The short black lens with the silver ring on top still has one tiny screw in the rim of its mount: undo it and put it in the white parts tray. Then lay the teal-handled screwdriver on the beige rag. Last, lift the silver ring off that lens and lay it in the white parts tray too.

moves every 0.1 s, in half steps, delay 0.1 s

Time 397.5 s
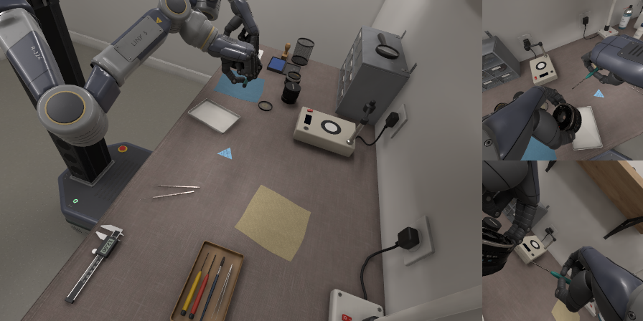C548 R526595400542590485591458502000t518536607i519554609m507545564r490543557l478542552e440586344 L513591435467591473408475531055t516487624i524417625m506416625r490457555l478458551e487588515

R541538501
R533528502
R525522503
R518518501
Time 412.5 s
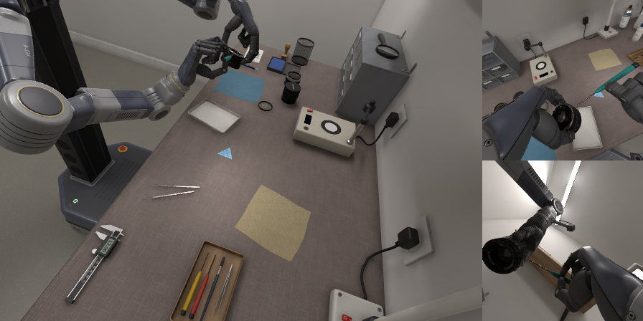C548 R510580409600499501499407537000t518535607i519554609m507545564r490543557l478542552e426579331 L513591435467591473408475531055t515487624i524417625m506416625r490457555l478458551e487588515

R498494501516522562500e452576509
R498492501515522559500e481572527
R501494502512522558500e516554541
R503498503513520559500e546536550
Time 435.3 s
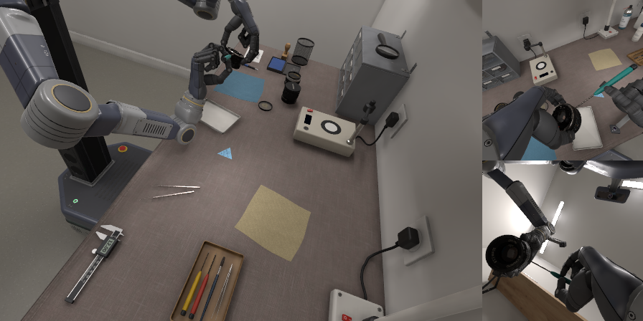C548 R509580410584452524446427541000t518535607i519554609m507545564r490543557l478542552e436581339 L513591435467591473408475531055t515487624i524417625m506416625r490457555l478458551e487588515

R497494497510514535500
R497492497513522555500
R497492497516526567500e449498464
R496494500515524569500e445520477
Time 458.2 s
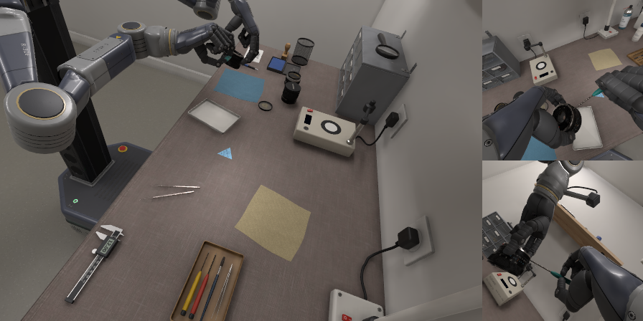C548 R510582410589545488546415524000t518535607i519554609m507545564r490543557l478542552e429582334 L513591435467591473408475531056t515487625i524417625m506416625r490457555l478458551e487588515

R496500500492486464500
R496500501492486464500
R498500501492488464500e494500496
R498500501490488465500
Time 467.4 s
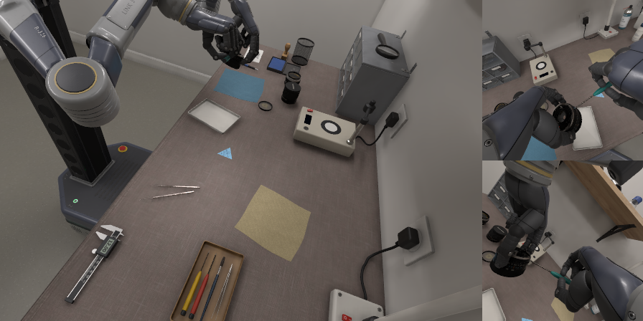C548 R510583410543589482590456499000t518535607i519554609m507545564r490543557l478542552e446573346 L513591435467591473408475531056t517487625i525417625m506416625r490457555l478458551e487588515

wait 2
Lt500479497
hold
R497498499
hold
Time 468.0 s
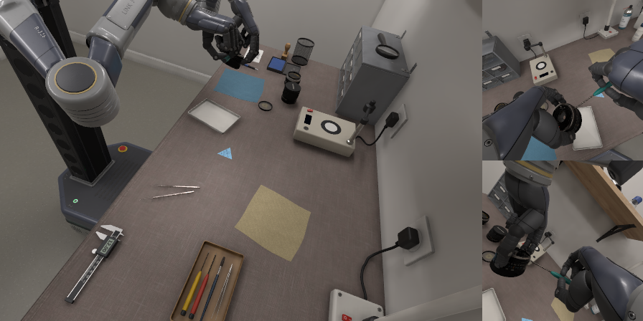C548 R510583410543589482590456499000t518535607i519554609m507545564r490543557l478542552e446573346 L513591435467591473408475531056t516487625i525417625m506416625r490457555l478458551e487588515

hold
hold
R498498501
hold
hold
R498500501
hold
Lt502478497i498510500
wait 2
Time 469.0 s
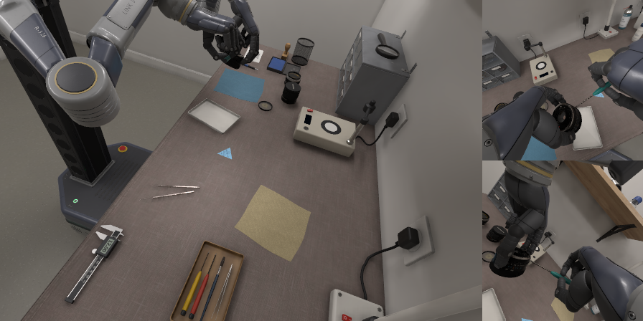C548 R510583410543589482590456499000t518535607i519554609m507545564r490543557l478542552e446573346 L513591435467591473408475531056t516487625i524417625m506416625r490457555l478458551e487588515

hold
hold
R496498501
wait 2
R498498501
hold
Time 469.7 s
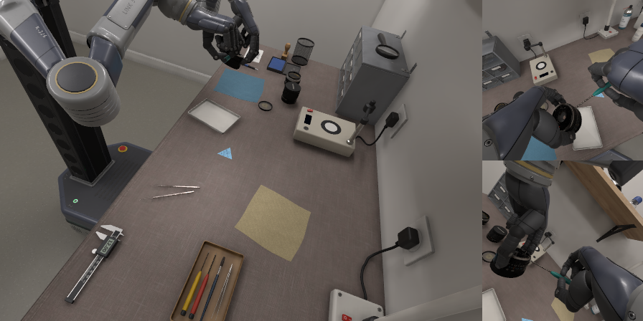C548 R510583410543589482590456499000t518535607i519554609m507545564r490543557l478542552e446573346 L513591435467591473408475531056t516487625i524417626m506416625r490457555l478458551e487588515

hold
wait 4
Lt500478496
hold
hold
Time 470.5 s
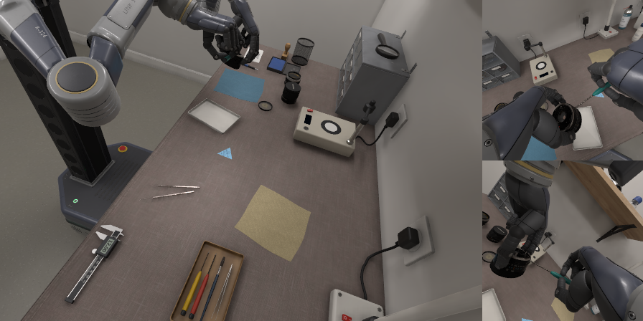C548 R510583410543589482590456499000t518535607i519554609m507545564r490543557l478542552e447573347 L513591435467591473408475531056t515487625i524417626m506416625r490457555l478458551e487588515

hold
R496500500498496484500
R496500500494490470500e473514476
R494500500493488466500
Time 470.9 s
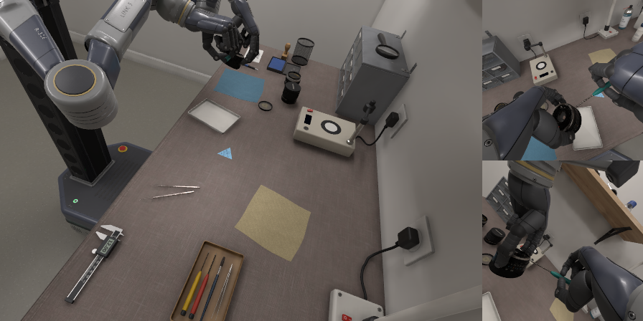C548 R510583410553583482584447503000t518535607i519554609m507545564r490543557l478542552e444575344 L513591435467591473408475531056t515487625i524417626m506416625r490457555l478458551e487588515

R494500500492486464500
R496500500492486464500
R496500500492488464500e464518474
R496500500492488464500 Lt502479497m500512497
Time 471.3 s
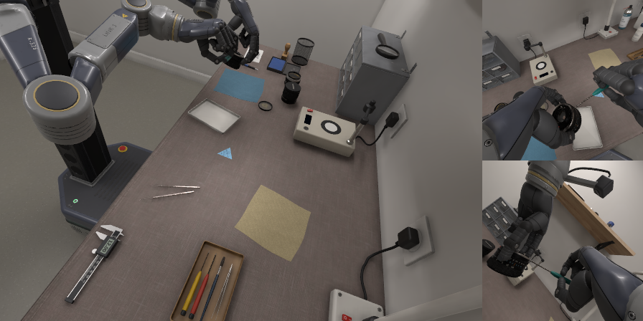C548 R510582410575564484566427515000t518535607i519554609m507545564r490543557l478542552e436579338 L513591435467591473408475531056t515487624i524417626m506416625r490457555l478458551e487588515

R496500500491486467500
R496500500491486467500
R496500500492488464500e465518484
R496500500492488464500
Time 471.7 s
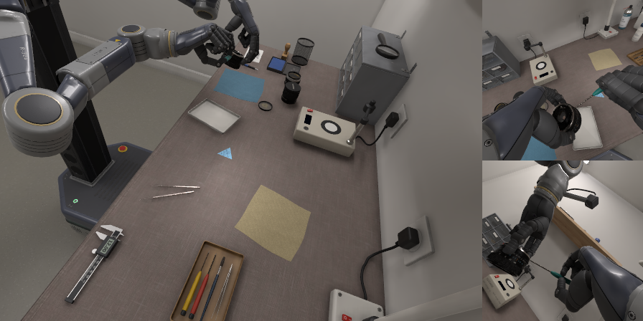C548 R510582410590542488543413525000t518535607i519554609m507545564r490543557l478542552e428584334 L513591435467591473408475531056t515487625i524417626m506416625r490457555l478458551e487588515

R498500501492486464500
R498500501492486464500
R496500500492486464500e489500494
R496500500492486464500
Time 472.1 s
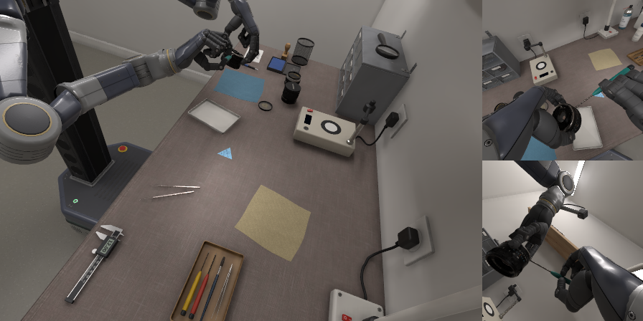C548 R510581411599516497516407533000t518535607i519554609m507545564r490543557l478542552e423586332 L513591435467591473408475531056t515487625i524417626m506416625r490457555l478458551e487588515

R498498501492488464500
R498498501492488464500
R496500501492486464500
R496500501492486464500
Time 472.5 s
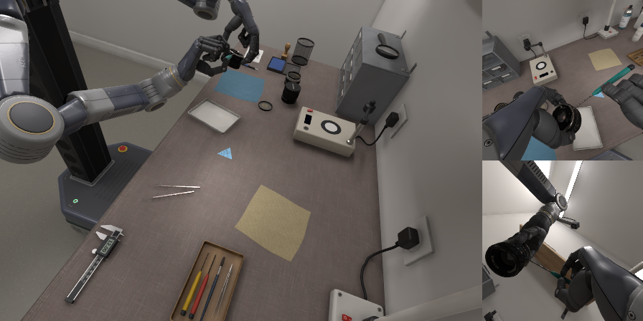C548 R510581411599489506488409539000t518535607i519554609m507545564r490543557l478542552e425585333 L513591435467591473408475531056t515487625i524417626m506416625r490457555l478458551e487588515

R496500501490488465500
R496500501490486465500
R498500501492486464500
R498500501493488466500
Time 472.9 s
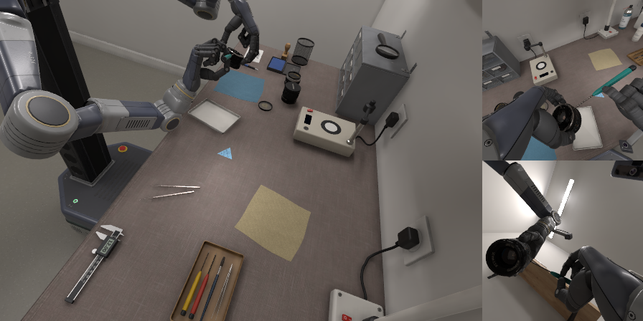C548 R510580411592464518460418542000t518535607i519554609m507545564r490543557l478542552e431584336 L513591435467591474408476531056t515487625i524417626m506416625r490457555l478458551e487588515

R498500501494488468500
R498500501496492480500
hold
hold
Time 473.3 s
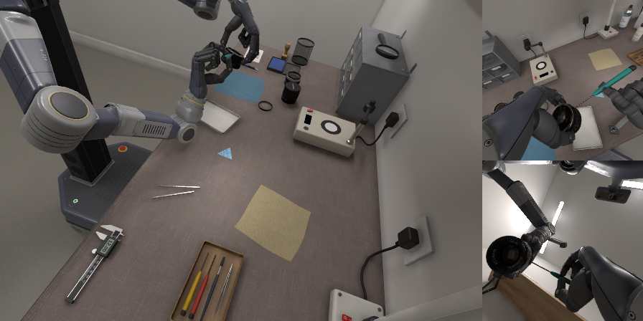C548 R509580411584451524446427541000t518535607i519554609m507545564r490543557l478542552e435584339 L513591435467591473408475531056t515487625i524417626m506416625r490457555l478458551e487588515

R497498499
R497498497
Lt503478497m500511498
R499496496
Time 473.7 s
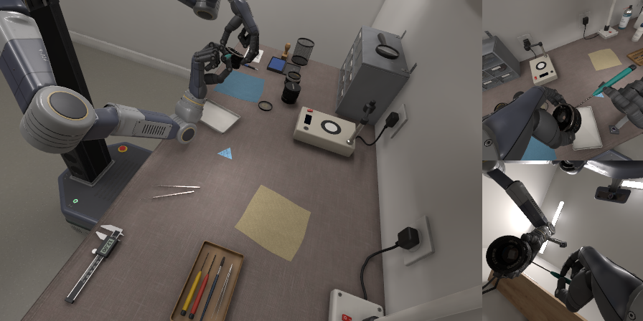C548 R509580411584452524446427541000t518535607i519554609m507545564r490543557l478542552e434584339 L513591435467591473408475531056t516487625i524417626m506416625r490457555l478458551e487588515

R498496494
R496496495
R495496493
R497496493501502502500
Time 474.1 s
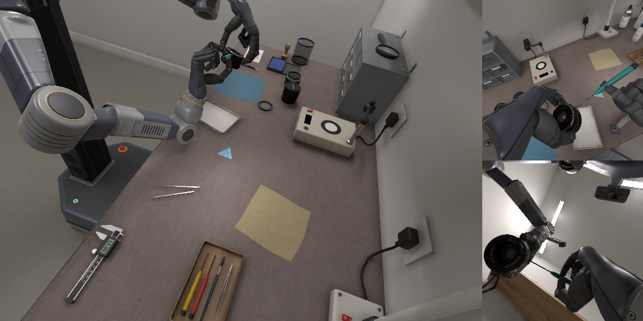C548 R509579410584452524446427541000t518535607i519554609m507545564r490543557l478542552e434584338 L513591435467591473408475531056t517487625i524417626m505416625r490457555l478458551e487588515

R498496494502506516500 Lt500478496m501511498
R497494497508514536500
R499492496512520556500e454492465
R499492496514524568500e451494468
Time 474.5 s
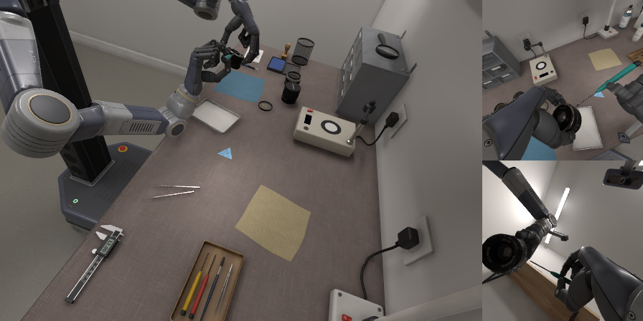C548 R510579408596474513471414541000t518535607i519554609m507545564r490543557l478542552e427582333 L513591435467591473408475531056t516487625i524417626m506416625r490457555l478458551e487588515

R497494499513522566500e446516478
R500496500512520558500e447548496
R501496497513518553500e453566512
R500494496512518551500e477556522
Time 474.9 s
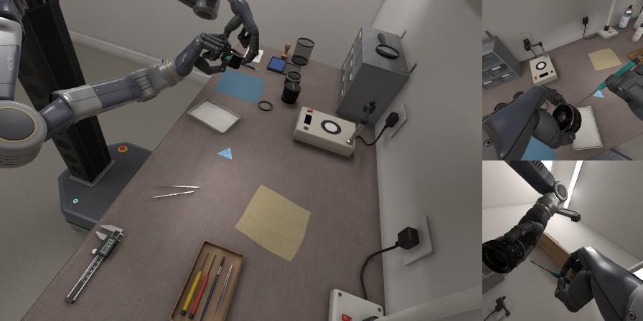C548 R511580407598519497519408533000t518535607i519554609m507545564r490543557l478542552e416591331 L513591435467591473408475531056t516487625i524417626m506416625r490457555l478458551e487588515

R501492497511516549500
R502496499509516550500
R504500499510518552500
R503500497512520558500e575468526
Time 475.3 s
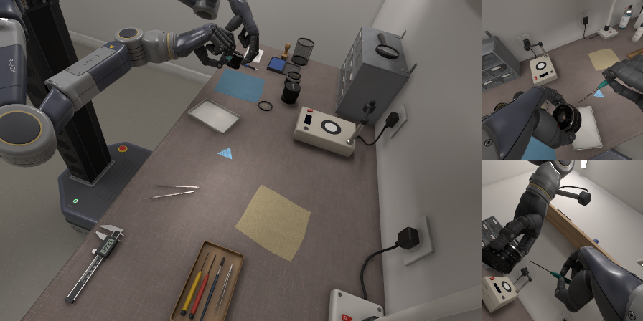C548 R511580406583555488556420521000t518535607i519554609m507545564r490543557l478542552e424589334 L513591434467591474408475531056t516487625i524417626m506416625r490457555l478458551e487587515

R503500497513522564500
R502502499512520562500
R502500499510516552500
R508506493508512536500
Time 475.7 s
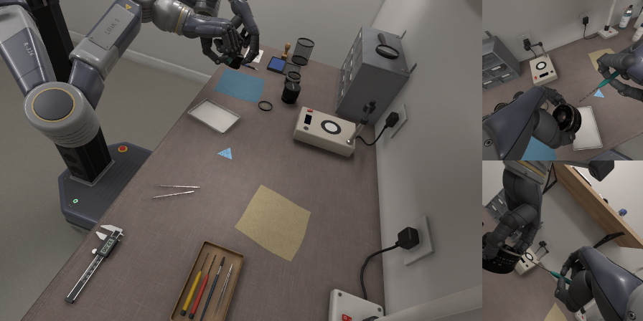C548 R511581405549586485587451505000t518535607i519554609m507545564r490543557l478542552e440580342 L513591435467591473408475531056t516487625i524417626m506416625r490457555l478458551e487588515

R520520486504506516500
R537534479
R551544475500500500500
R558548479e489518500
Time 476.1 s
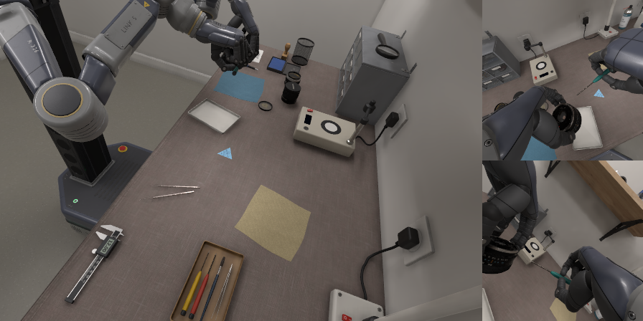C548 R519588401542589485591458502000t518535607i519554609m507545564r490543557l478542552e440583343 L513591435467591473408476531056t516487625i524417626m506416625r490457555l478458551e487588515

R559550487e498514505
R552548494
R541540501
R533530502
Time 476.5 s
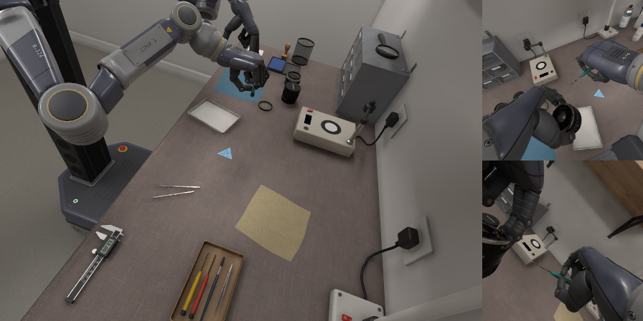C548 R531599400542589485591458502000t518535607i519554609m507545564r490543557l478542552e440586345 L513591435467591473408475531056t516487625i524417626m506416625r490457555l478458551e487588515

R525524503
R517518504
R512514504
R507508501
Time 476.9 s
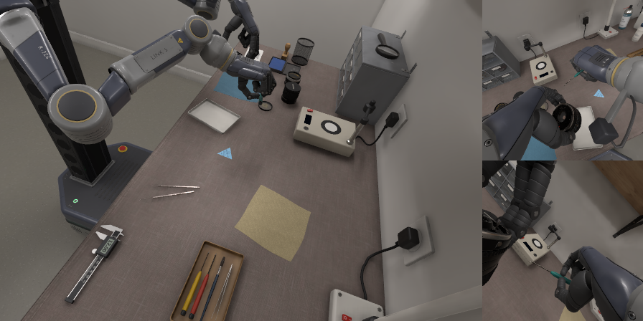C548 R536604400542589485590457502000t518535607i519554609m507545564r490543557l478542552e441587347 L513591435467591473408475531056t516487625i524417626m506416625r490457555l478458551e487588515

R501502502
hold
hold
R497498499
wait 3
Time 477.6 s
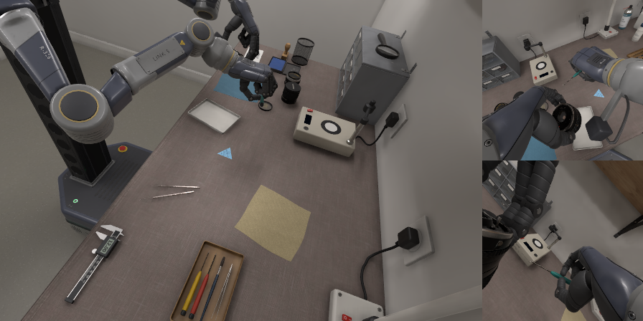C548 R536604400542589485590457502000t518535607i519554609m507545564r490543557l478542552e441587348 L513591435467591473408475531056t516487625i524417626m506416625r490457555l478458551e487588515

Lt501467493i498516498m500516497r500500501
Lt502458488i498521497m500521495
Lt503458487
Lt504458487i498522496m500522495
hold
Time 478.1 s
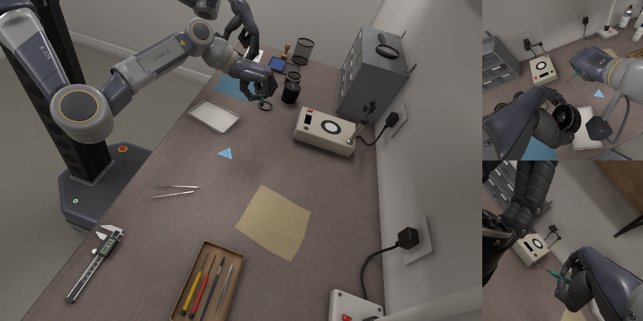C548 R536604400542589485590457502000t518535607i519554609m507545564r490543557l478542552e441587348 L513591435467591473408475531055t514486625i524417626m506416625r490457556l478458551e487588515

hold
hold
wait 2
R490498513
R480500525
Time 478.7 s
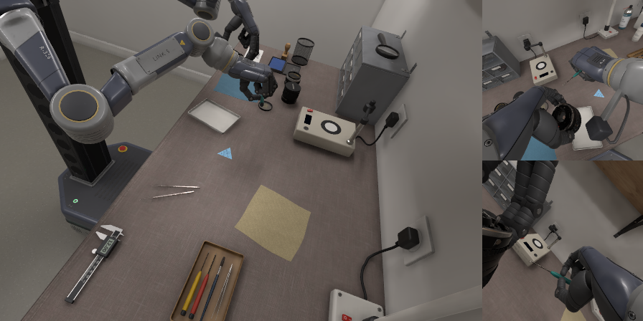C548 R536604401542589485590457502000t518535607i519554609m507545564r490543557l478542552e441588348 L513591435467591473408475531055t514486625i524417625m506416625r490457556l478458551e487588515

R479500528e507498508 Lt505458486r500500499
R483500522
R490500517
R491500514
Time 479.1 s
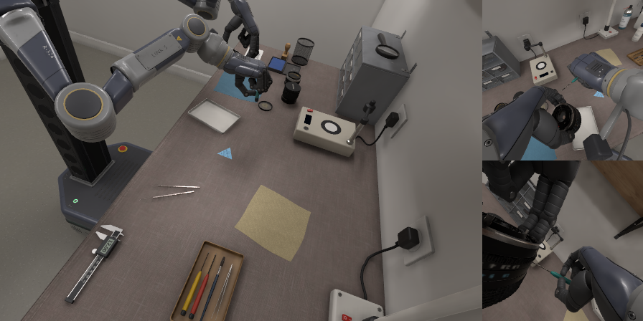C548 R532604406543589485590457502000t518535607i519554609m507545564r490543557l478542552e443588350 L513591435467591473408475531055t515486624i524417625m506416625r490457556l478458551e487588515

hold
R496498501
hold
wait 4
R490484485499502498500
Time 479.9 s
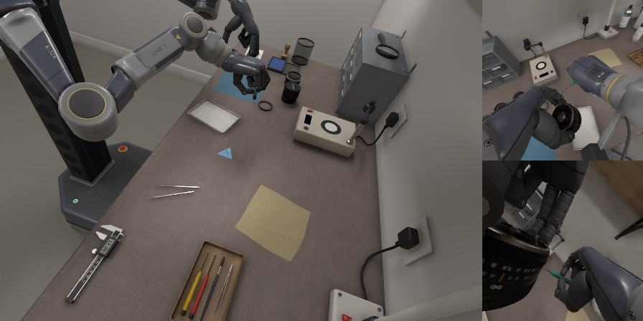C548 R532604408542589485590457502000t518535607i519554609m507545564r490543557l478542552e443588350 L513591435467591473408475531055t515486624i524417625m506416625r490457556l478458551e487588515

R478466468497504499500 Lt505458487
R464450463497506499500
R451442470499506498500e487478473
R442440489
